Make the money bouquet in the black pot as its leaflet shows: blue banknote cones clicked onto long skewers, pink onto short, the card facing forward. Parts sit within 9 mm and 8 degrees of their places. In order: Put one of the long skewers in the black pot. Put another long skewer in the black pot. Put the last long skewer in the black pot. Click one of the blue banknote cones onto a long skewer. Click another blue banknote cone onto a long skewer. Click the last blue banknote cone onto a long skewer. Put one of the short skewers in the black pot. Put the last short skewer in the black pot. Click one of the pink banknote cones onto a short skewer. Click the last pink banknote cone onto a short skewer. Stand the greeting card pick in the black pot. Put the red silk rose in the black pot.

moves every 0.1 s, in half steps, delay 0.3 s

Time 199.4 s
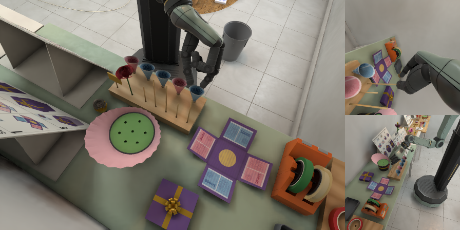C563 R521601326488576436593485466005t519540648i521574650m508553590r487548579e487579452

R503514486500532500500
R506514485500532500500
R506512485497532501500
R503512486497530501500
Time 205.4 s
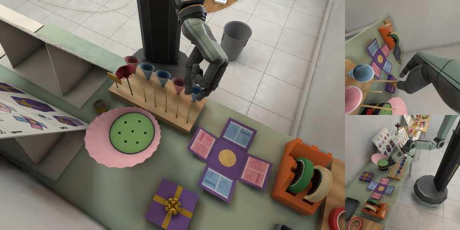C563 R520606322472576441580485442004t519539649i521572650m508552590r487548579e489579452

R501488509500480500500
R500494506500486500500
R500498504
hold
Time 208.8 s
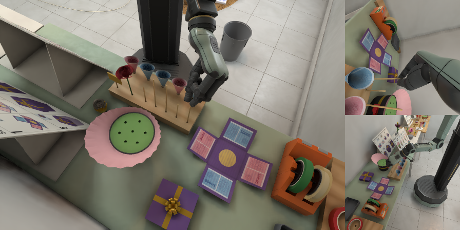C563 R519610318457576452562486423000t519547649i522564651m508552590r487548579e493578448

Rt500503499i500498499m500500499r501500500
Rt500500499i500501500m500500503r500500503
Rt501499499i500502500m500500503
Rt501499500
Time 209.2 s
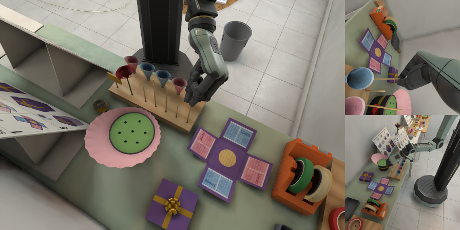C563 R519610318457576452562486423000t519547649i523561650m508552585r487548576e493578448

Rt501499500i500503501
Ri499504501
Rt501495500i499508501
Rt500492500i497518501m500500501
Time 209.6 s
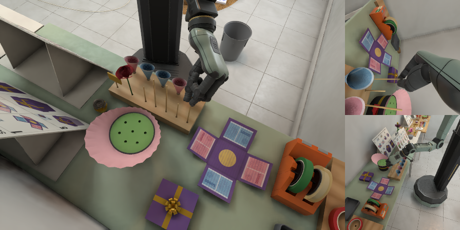C563 R519610318457576452562486423000t519544649i523561650m508552588r487548579e493578448

Rt500494500i498515498r500500501
Rt500498500i499506498m500500501
Rt500501500i500498499
Rt500502500
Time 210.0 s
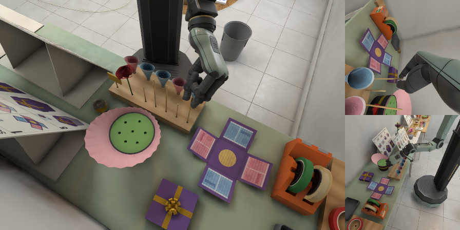C563 R519610318457576452562486423005t519539649i521573652m508552588r487548579e493578448

Ri500497500
hold
hold
hold
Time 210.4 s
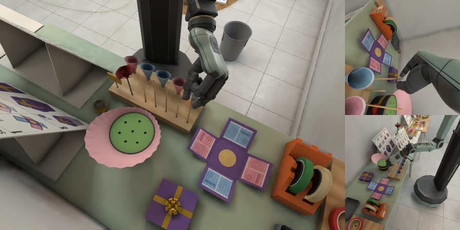C563 R519610318457576452562486423004t519539649i521573650m508552589r487548580e492578448

R500496504500494500500
R501492509500486500500
R501488513500480500500
R501484513500474500500
R500482515500470500500
R501482518500468500500
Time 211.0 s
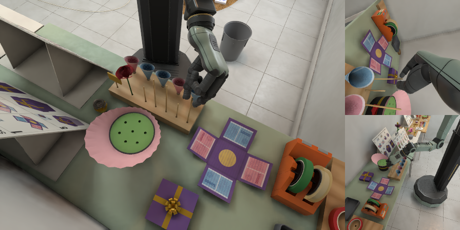C563 R519609319459576450566486426004t519539649i521573650m508552589r487548580e492578449

R501482518499468497500
R502480516499468497500
R500482515500472500500
R501484513500476500500
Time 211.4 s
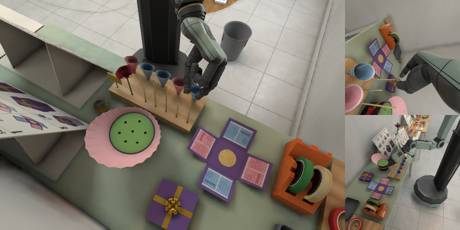C563 R520606323471576442580486442004t519539649i521573650m508552589r487548580e489579453

R502490510501480498500
R500492506501486498500
R499496502502492501500
R500498500
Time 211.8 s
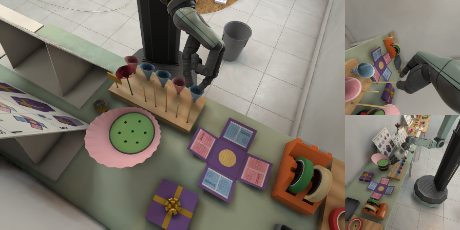C563 R521602326485576436591485461004t519539649i521573650m508552589r487548580e487579454

R500500500
hold
R500500500500502500500
R502504496500510500500
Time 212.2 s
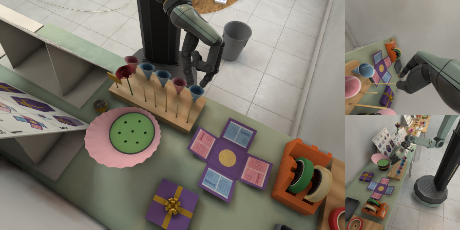C563 R521600327490576436593485468004t519539649i521573650m508552589r487548580e487579453

R503508493500518500500
R505512489500526500500
R505514487500532500500
R505514487500532500500
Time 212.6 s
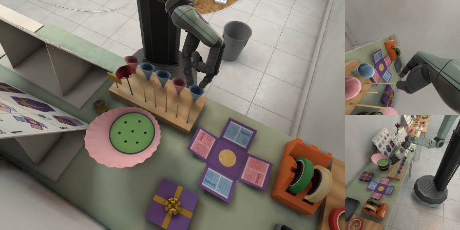C563 R521601326486576437592485463004t519539649i521573650m508552589r487548580e487579453

R505514487500532500500
R505512487498532499500
R505514487497530501500
R502514486499524502500
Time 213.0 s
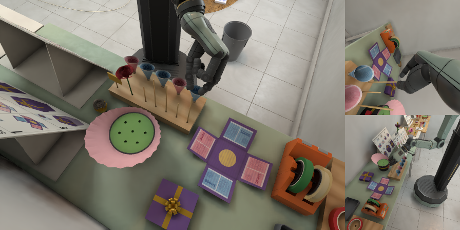C563 R521604323472577442580485442004t519539649i521573650m508552589r487548580e489579453

R495516487500518500500
R490518487500514500500
R492516488500512500500
R496510494
